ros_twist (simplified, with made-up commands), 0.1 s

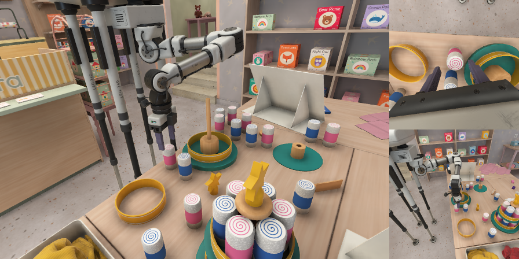R 531 -238 882, 1 0 -100, -28 96 0, 66. Base. Camera 1027 -643 1274, -58 66 -49, 77 63 -6

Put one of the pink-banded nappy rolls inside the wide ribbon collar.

twist: {linear: {x: -0.003, y: -0.001, z: -0.093}, angular: {x: 0.00, y: 0.00, z: 0.00}}
gripper: {position: 0.066}
cmd_vel: {linear: {x: 0.000, y: 0.000}, angular: {z: 0.00}}
